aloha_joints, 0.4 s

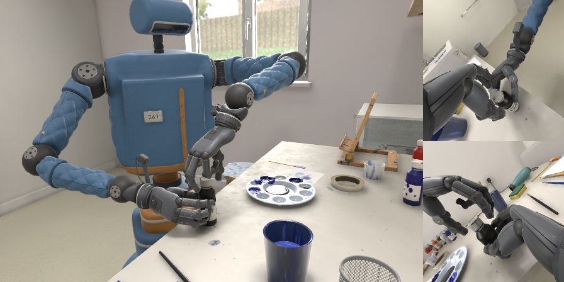R joints 48 33 -67 94 -144 4 -85, 570 9 63, 0 97 -23, 100 0 0, 36, tips 16 17 124, 26 69 125, 6 70 125, -14 68 121. L joints 105 26 -105 91 99 -40 -5, 569 16 121, 0 0 -100, -39 92 0, 62, tips 17 -7 123, 27 -86 125, 6 -86 125, -13 -40 66. Torso joints 264. Camera 1199 -170 404, -92 30 -27, 32 95 -4
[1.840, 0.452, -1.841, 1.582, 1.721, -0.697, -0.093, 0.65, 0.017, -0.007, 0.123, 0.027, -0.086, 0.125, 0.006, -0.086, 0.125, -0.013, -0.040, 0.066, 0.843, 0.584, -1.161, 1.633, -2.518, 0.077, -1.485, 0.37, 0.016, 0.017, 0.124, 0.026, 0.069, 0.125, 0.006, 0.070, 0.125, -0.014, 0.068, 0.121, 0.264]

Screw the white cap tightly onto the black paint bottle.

[1.935, 0.523, -1.824, 1.657, 1.756, -0.719, -0.060, 1.00, 0.017, 0.011, 0.122, 0.028, -0.103, 0.124, 0.006, -0.105, 0.125, -0.013, -0.040, 0.066, 0.842, 0.584, -1.163, 1.629, -2.518, 0.074, -1.486, 0.40, 0.016, 0.016, 0.124, 0.026, 0.071, 0.125, 0.006, 0.072, 0.125, -0.014, 0.069, 0.121, 0.265]
